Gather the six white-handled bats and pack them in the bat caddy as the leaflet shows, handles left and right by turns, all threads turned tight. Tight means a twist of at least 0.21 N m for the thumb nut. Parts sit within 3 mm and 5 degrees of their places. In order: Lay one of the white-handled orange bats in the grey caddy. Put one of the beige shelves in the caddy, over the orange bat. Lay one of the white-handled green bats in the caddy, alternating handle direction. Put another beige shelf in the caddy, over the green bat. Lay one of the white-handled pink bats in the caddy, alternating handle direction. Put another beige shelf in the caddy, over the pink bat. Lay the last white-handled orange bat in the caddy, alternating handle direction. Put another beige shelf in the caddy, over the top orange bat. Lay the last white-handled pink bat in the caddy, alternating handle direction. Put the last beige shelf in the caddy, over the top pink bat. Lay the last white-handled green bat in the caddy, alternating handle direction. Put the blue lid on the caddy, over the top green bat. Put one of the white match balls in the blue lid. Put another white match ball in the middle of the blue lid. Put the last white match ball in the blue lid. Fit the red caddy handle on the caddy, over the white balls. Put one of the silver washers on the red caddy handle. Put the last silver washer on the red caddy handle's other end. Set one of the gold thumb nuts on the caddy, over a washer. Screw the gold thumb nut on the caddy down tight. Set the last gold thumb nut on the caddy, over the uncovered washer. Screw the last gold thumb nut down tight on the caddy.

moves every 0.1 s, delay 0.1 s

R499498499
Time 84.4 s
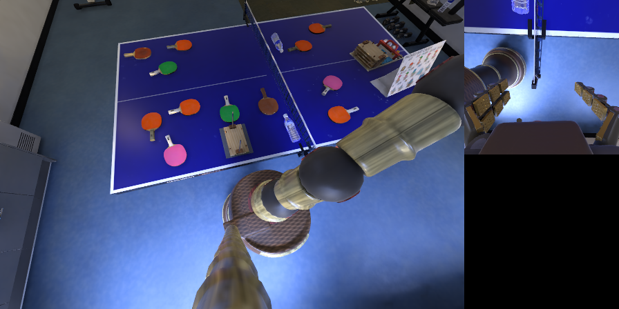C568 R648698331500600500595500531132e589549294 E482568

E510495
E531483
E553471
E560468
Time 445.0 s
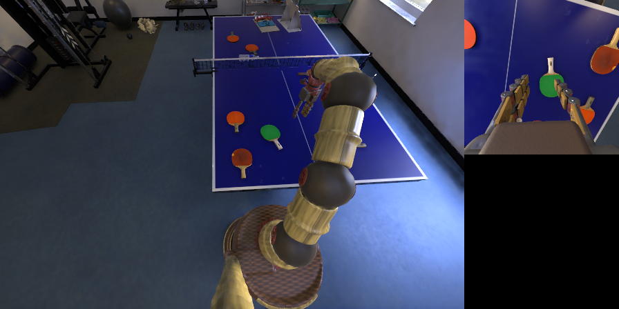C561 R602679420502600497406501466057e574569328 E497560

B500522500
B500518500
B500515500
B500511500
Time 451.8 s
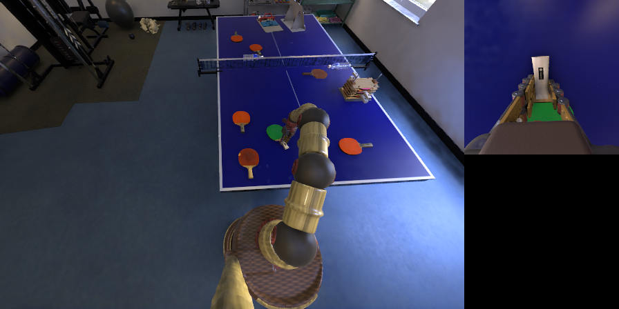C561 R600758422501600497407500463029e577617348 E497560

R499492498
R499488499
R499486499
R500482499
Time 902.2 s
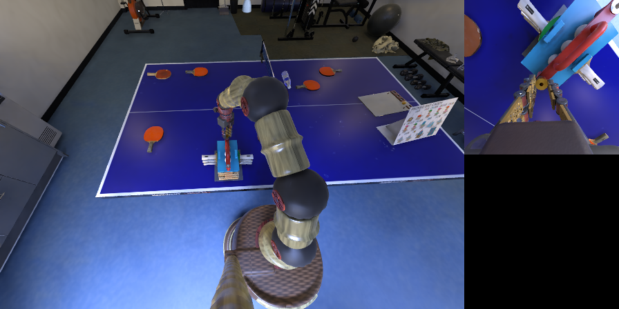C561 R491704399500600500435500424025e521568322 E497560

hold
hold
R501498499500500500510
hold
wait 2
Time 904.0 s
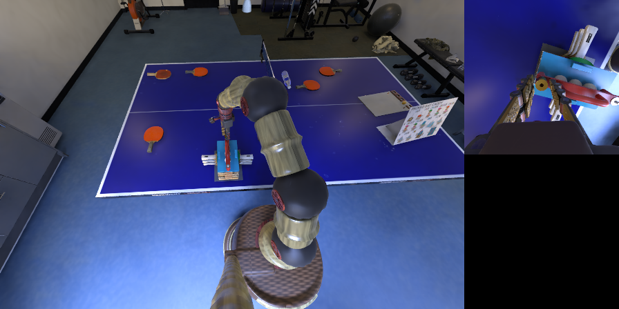C561 R491704399500600500547499412035e520568322 E497560

R501498499500446500500
R501498499500446500500
R501498499500446500500
R501498499500446500500
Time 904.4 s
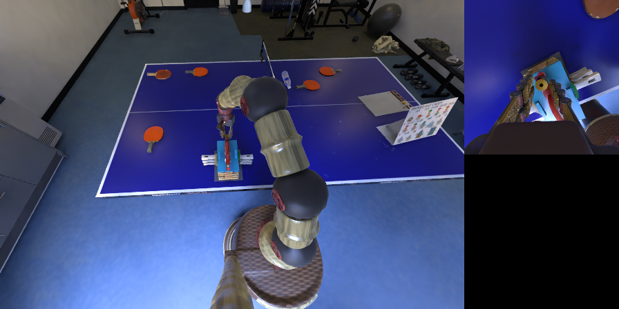C561 R491704399501600500596499473035e520568322 E497560

R501498499500446500500
R501498499500446500500
R501498499500446500500
R501498498500446500500
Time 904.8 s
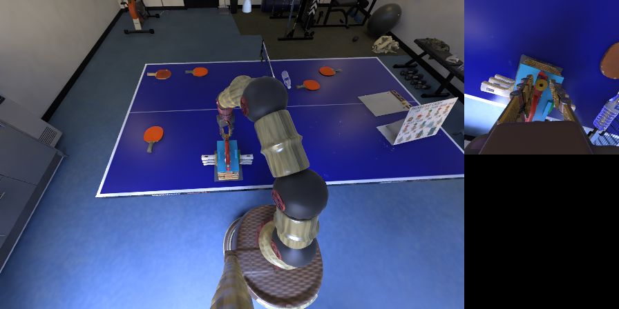C561 R491704399500600500586500551035e520568322 E497560

R502498498500446500500
R501498499500446500500
R501498499500446500500
R501499499500446500500
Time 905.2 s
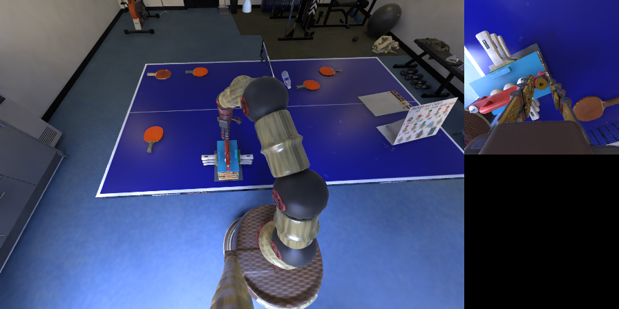C561 R491704399500600500522500598035e520568322 E497560

R501499499500446500500
R501498499500446500500
R501498499500446500500
R501498499500446500500
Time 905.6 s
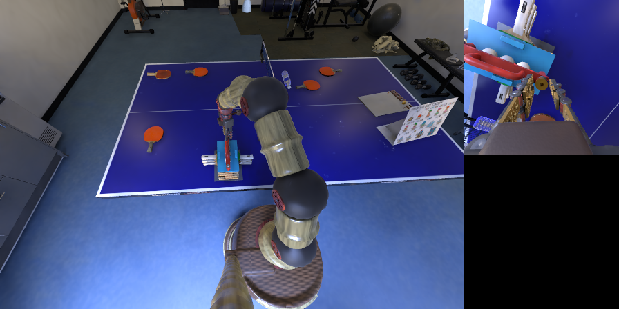C561 R491704399500600500444500583035e520568322 E497560

R501498499500447500500
R501498499500455500500
R501498499500467500486
R501498499501481500500
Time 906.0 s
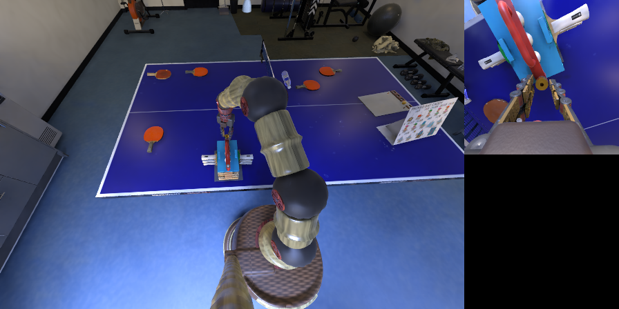C561 R491704399501600500403501526035e520568322 E497560

hold
R501498498500499500500
hold
hold
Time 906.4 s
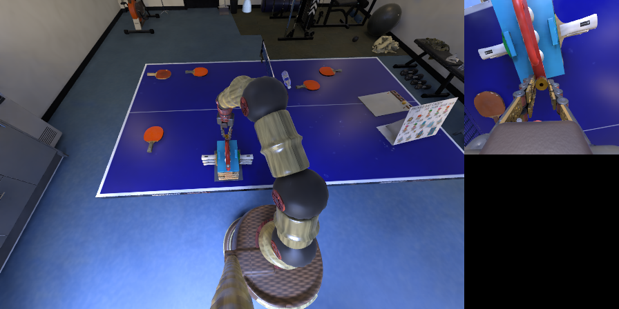C561 R491704399501600500401501515027e520568322 E497560

R502498499
R502498499500500500492
R502498499500501500500
R502498499500509500500
R502498499500520500500
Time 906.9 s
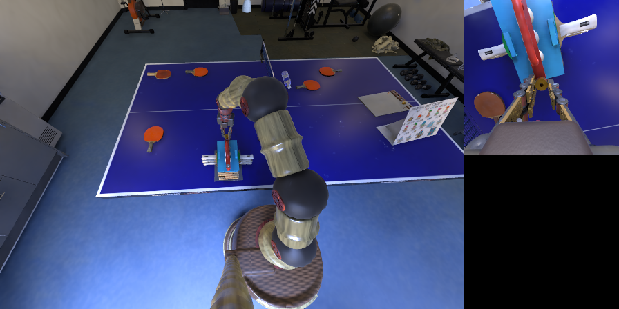C561 R491704399501600500401500517026e520568322 E497560

R502498499500535500504
R502498499500548500500
R502498499500553500500
R502498499501554500500
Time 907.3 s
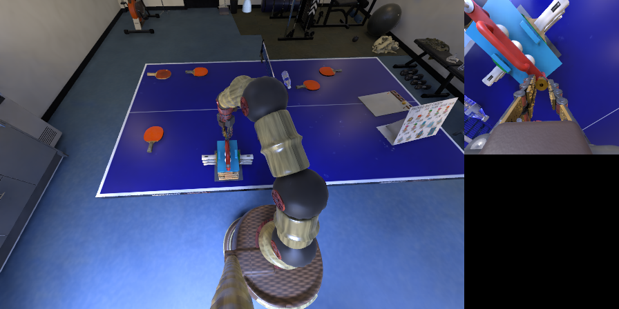C561 R491704399500600500426501567026e520568322 E497560

R502498499501555500500
R502498499500555500500
R502498499500555500500
R502498499500555500500
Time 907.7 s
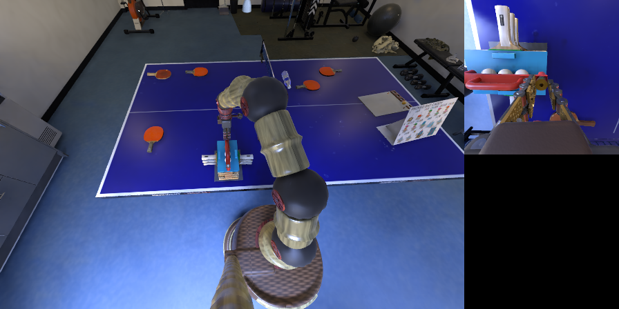C561 R491704399501600500497500600026e520568322 E497560

R502498499500555500500
R502498499500555500500
R502498499501555500500
R502498499501555500500
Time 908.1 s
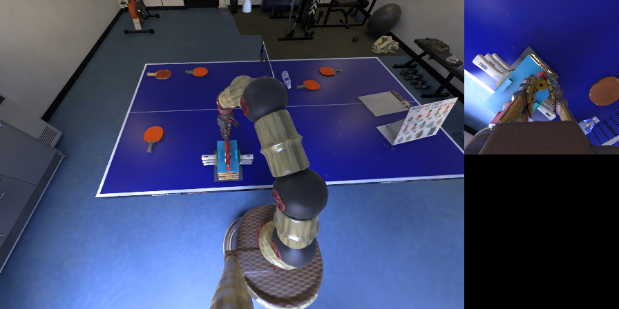C561 R491704399501600500571500571026e520568322 E497560

R502498499500555500500
R502498499500555500500
R502498499500555500500
R501498499501555500500
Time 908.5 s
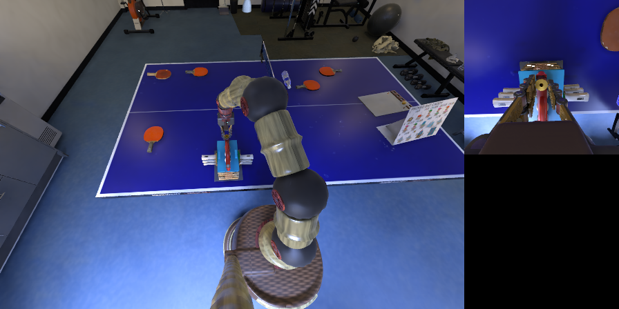C561 R491705399501600500600499497026e521568322 E497560

R501498499501555500500
R501498499500554500500
R501498499500554500500
R501498499501554500500
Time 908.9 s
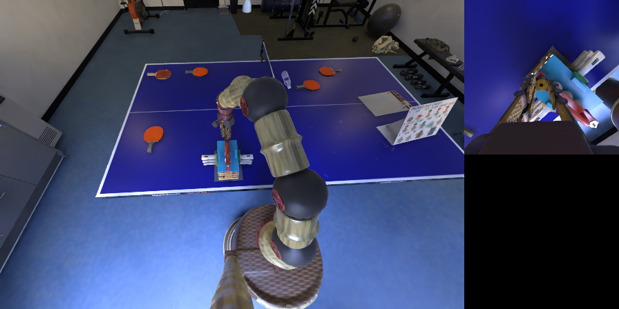C561 R491705399501600499566499425026e520568322 E497560

R501498499501554500500
R501498499501554501500
R501498499501555501500
R501498500500554500500
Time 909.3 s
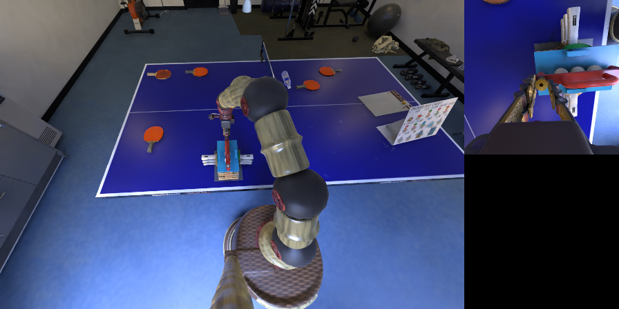C561 R491705399500600500491500400026e520568322 E497560

R501498500500545500500
R502498500501533500500
R502498500501519500500
hold
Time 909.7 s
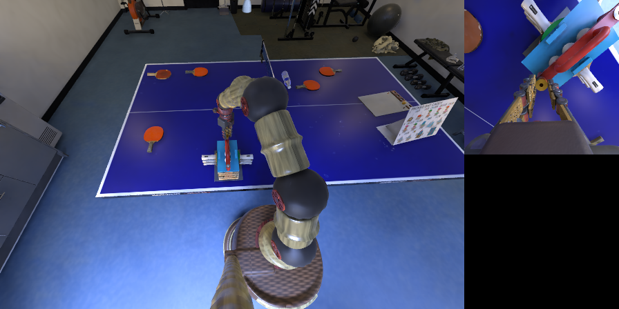C560 R491705399500600500436500423026e521568323 E497560

R502498500500502500500
hold
R501498499
hold
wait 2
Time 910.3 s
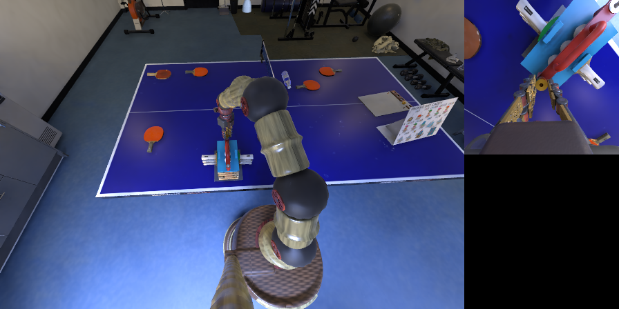C561 R491705399500600500434500425026e520568322 E497560

R501498499500500500500
hold
hold
hold
hold
R501498499500500500510
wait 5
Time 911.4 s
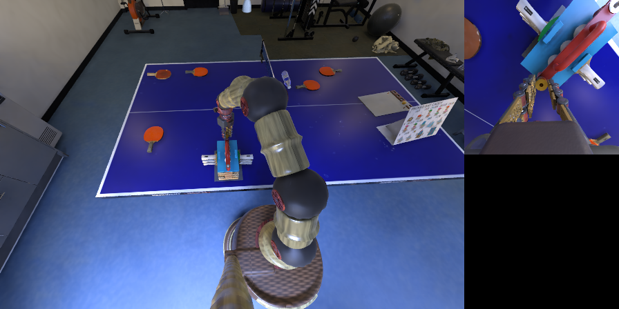C561 R491705399500600499433500425030e520568322 E497560

hold
hold
R501498499501494500500
R502498499501483500500
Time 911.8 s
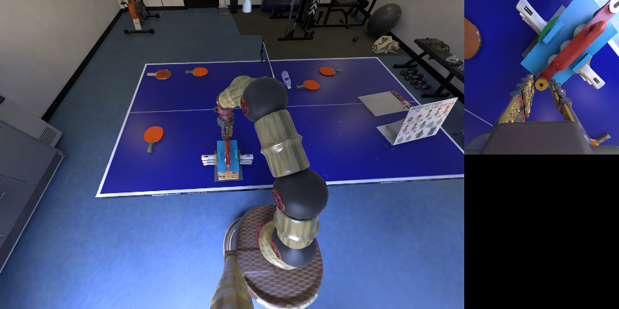C561 R491705399500600499434500425036e520568322 E497560

R502498499500471500500
R502499499500458500500
R501499500500449500500
R501498499500446500500
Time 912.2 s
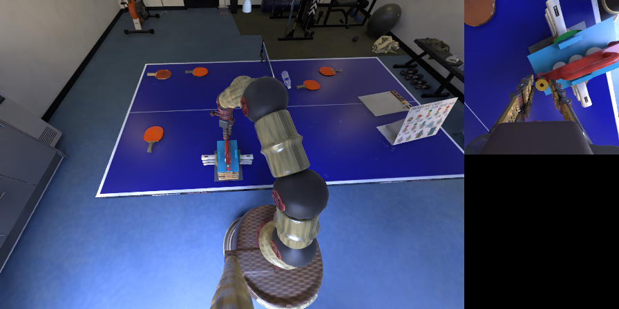C561 R491705399500600500479500402036e520568322 E497560

R501498499500446500500
R501498498500446500500
R501498499500446500500
R501498499500446500500
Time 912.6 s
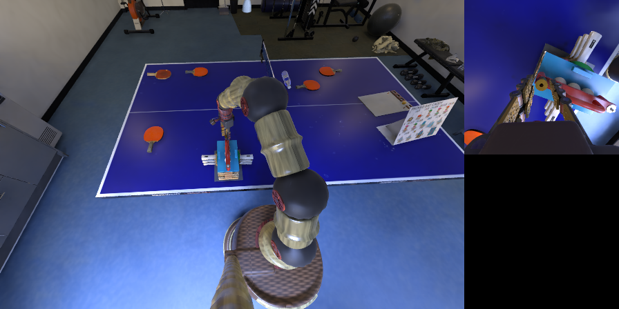C561 R491705399500600500557500418036e520568322 E497560

R501498499500446500500
R501498499500446500500
R501498499500446500500
R501498499500445500500
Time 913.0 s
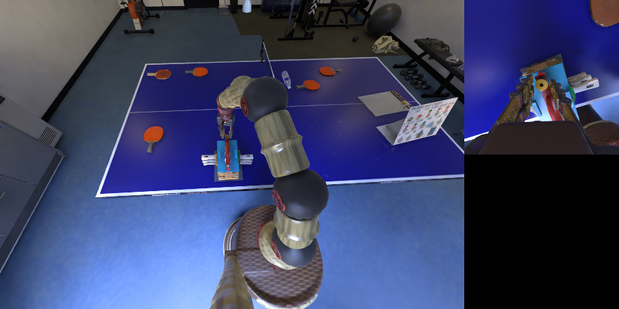C561 R491705399500600500599500484036e520568322 E497560

R502498499500445499500
R502498499500446499500
R501498499500446500500
R501498499500446500500
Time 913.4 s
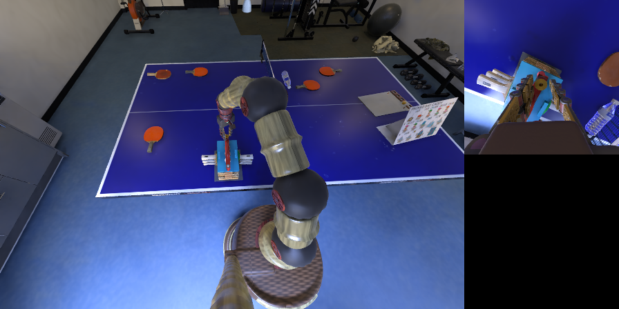C561 R491705399501600500579499561036e520568322 E497560

R501498499500446500500
R501499499500446500500
R501499499500446500500
R501498499500446500500
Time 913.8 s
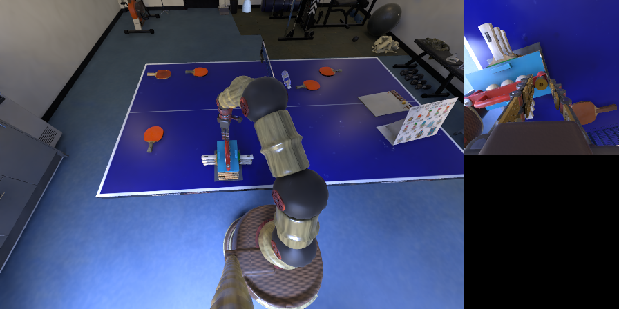C561 R491705399501600500510500600036e520568322 E497560

R501498499500446500500
R501498498500446500500
R501498498500446500500
R501498499500446500500
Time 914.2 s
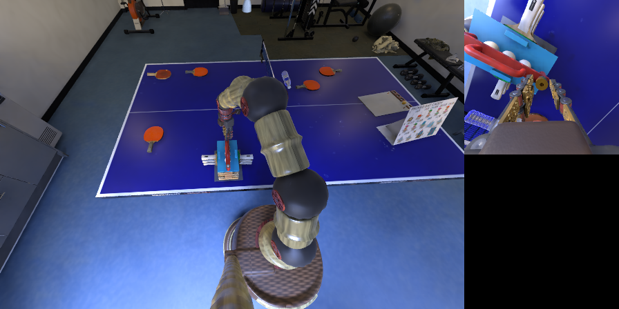C561 R491705399500600500435500576036e520568322 E497560

R501498499500451500500
R501498499500461500500
R501498499500475500486
R501498499500489500500
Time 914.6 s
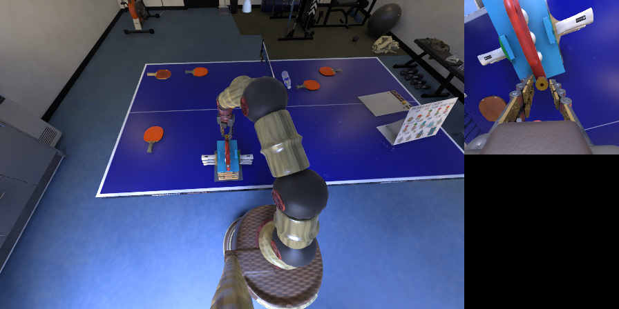C561 R491705399501600500402501520036e520568322 E497560

hold
hold
hold
hold
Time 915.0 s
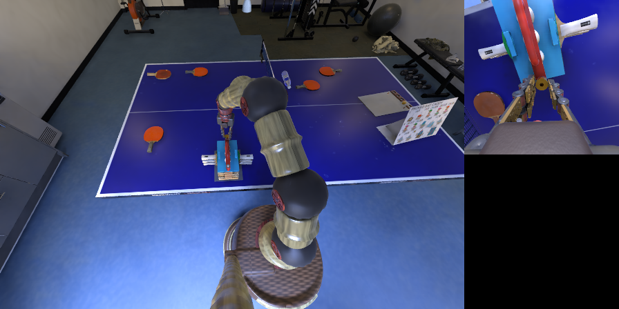C561 R491705399500600500401500515027e520568322 E497560

R502498499500500500492
hold
R502498499500505500500
R502498499500516500504
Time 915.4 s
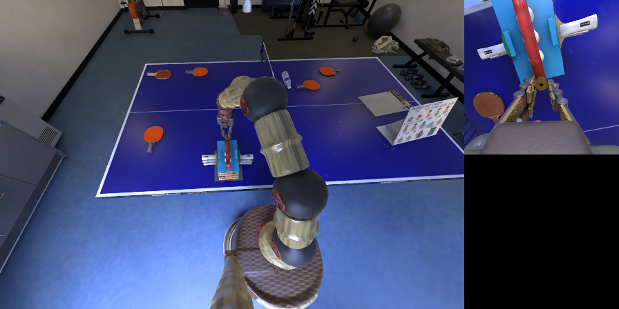C561 R491705399500600500401500515026e520568322 E497560

R502498499500529500500
R502498498500543500500
R502498498501552500500
R502498498500554500500
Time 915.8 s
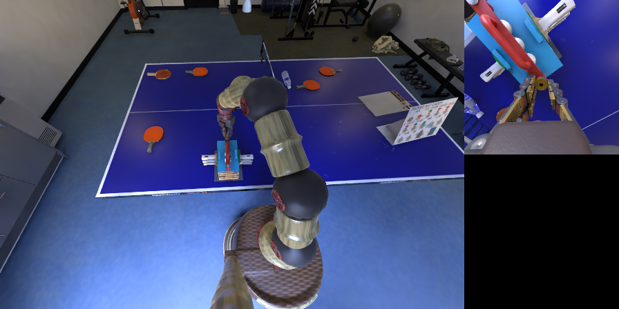C561 R491705399500600500421500561026e520568322 E497560

R502498498500555500500
R502498498500555500500
R502498498500555500500
R502498498500555500500
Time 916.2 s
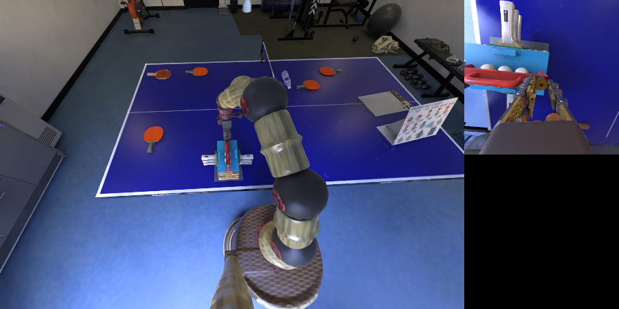C561 R491705399501600500489500599026e520568322 E497560

R502498498500555500500
R501498499500555500500
R501498499500555500500
R501498499501555500500
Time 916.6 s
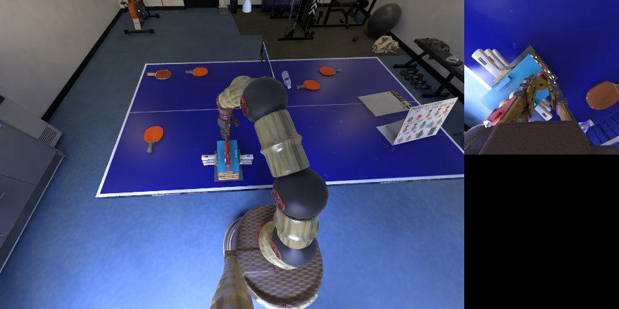C561 R491705399501600499565500576026e520568322 E497560

R501498499501554500500
R501498499501554500500
R501498499500554500500
R501498499500554500500
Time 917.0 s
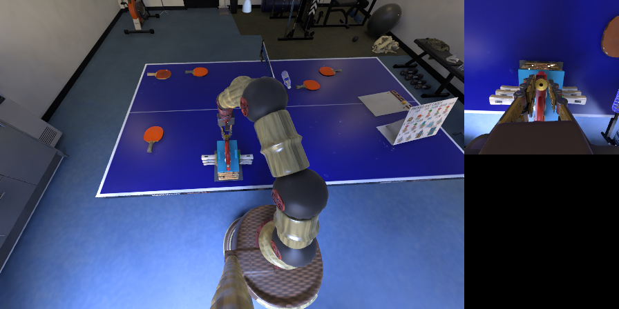C561 R491705399501600500600499505026e520568322 E497560

R501498499501554500500
R501498500501554500500
R501498500501555500500
R501498500501555501500
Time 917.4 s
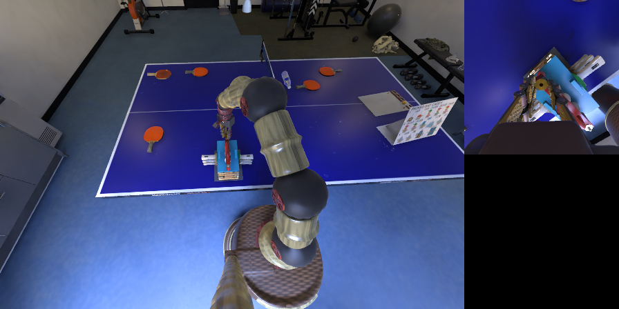C560 R491705399501600500572499431026e520569323 E497560

R501498500501554501500
R502498500501554500500
R502498500501554500500
R502498500501554500500
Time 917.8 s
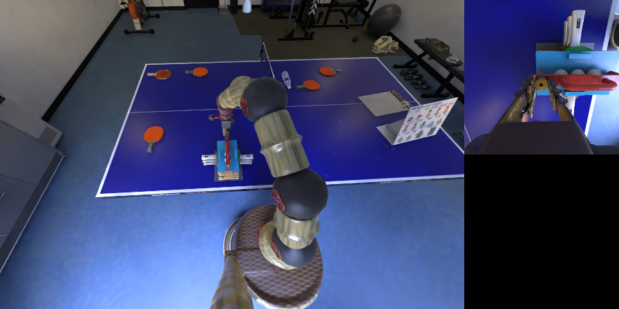C560 R491705399500600500499500400026e520569323 E497560

R502498500501549500500
R502498500500539500500
R502498500500525500500
R502498500501512500500
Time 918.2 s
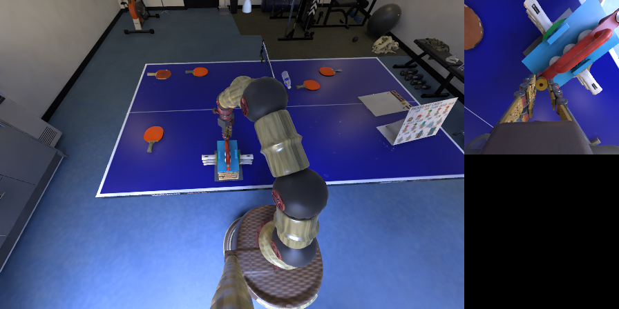C560 R491705399500600499439500421026e521569323 E497560

hold
hold
R501498499500500500500
hold
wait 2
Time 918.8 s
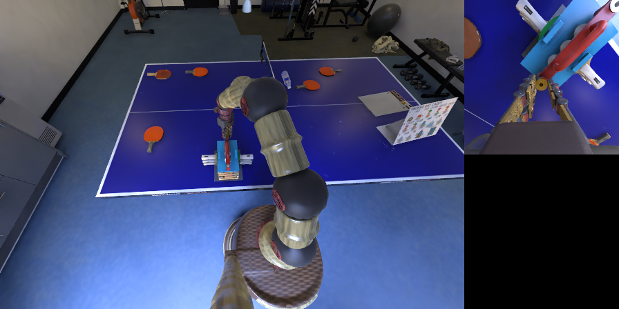C561 R491705399500600500434500425026e520569322 E497560

R501498499500500500500
hold
hold
hold
hold
R501498499500500500510
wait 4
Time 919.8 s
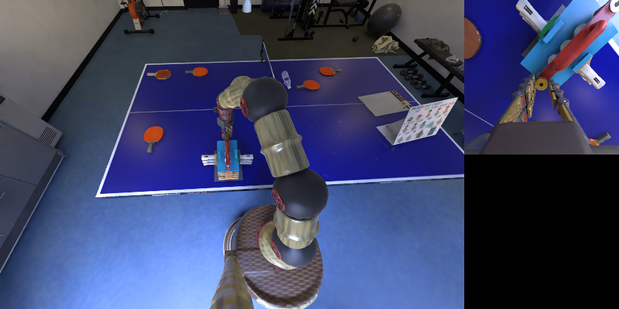C561 R491705399500600500433500425032e520569322 E497560

hold
R502498499500493500500
R502498499501482500500
R502498499501469500500
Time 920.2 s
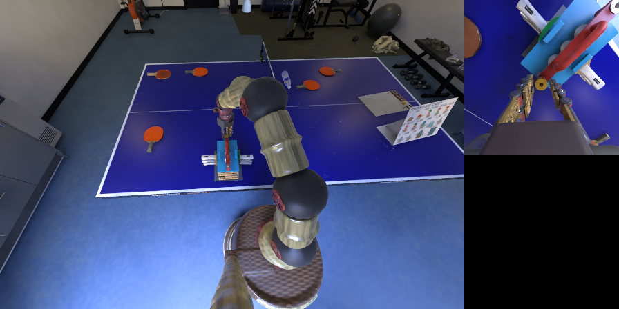C561 R491705399500600499437500423036e520569322 E497560

R502498499500456500500
R501498499500448500500
R501499499500446500500
R501499499500446500500
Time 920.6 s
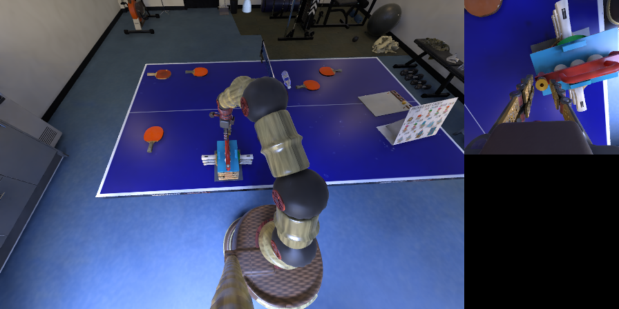C561 R491705399500600500492500400036e520568322 E497560

R501498499500446500500
R501498499500446500500
R501498499500446500500
R502498499500446500500
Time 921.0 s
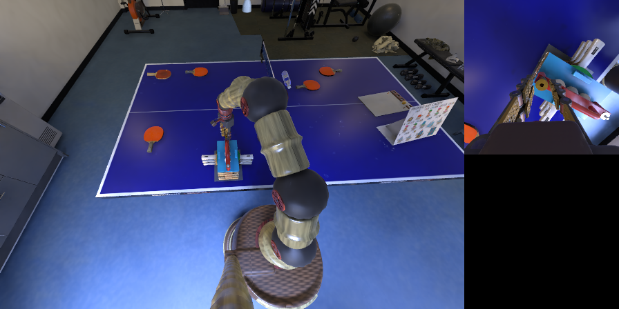C561 R491705399500600500567500425036e520568322 E497560

R502498499500446500500
R501498499500446499500
R501498499500446499500
R501498499500446500500
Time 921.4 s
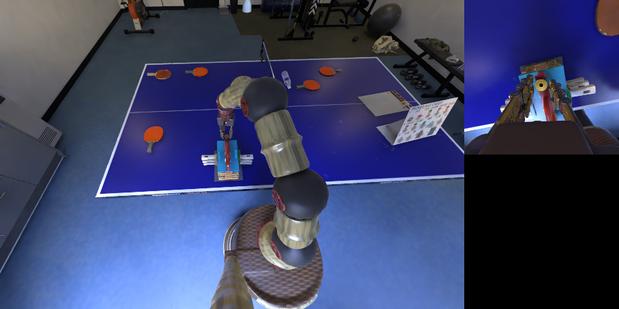C561 R491705399500600500600500497036e520568322 E497560

R501498499500446500500
R501498499500445500500
R501498499500445500500
R501498499500446500500
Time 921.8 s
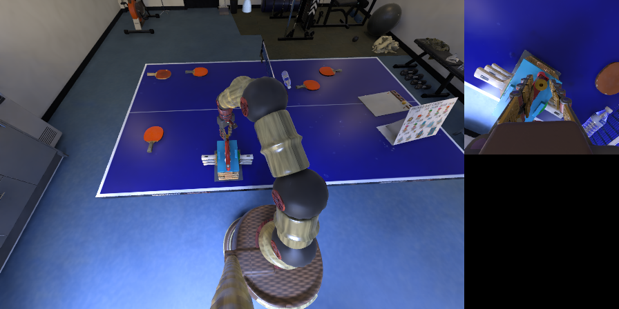C561 R491705399500600500571500571036e520568322 E497560

R501498499500446500500
R501498498500446500500
R501499498500446500500
R501499499500446500500
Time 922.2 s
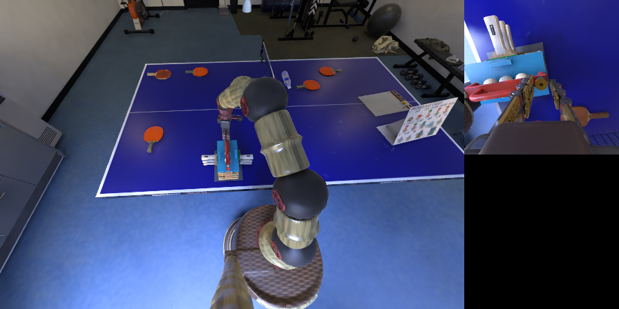C561 R491705399500600500497500600036e520568322 E497560

R501498499500446500500
R501498499500446500500
R501498499500446500500
R501498499500452500500
